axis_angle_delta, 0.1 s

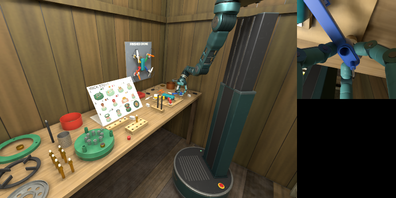R 161 -378 862, 0 0 -100, -86 -51 0, 26, tips 0 -22 152, 18 10 152, -19 11 152. Base. Camera 594 871 1352, -8 -91 -40, -100 8 1

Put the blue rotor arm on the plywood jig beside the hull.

position: 0.1 0.0 -0.7; gripper: 1.2; thumb: 0.0 0.7 -0.2; index: -1.2 -0.8 -0.7; middle: 1.0 -0.4 -0.4
base: 0.0 0.0 0.0
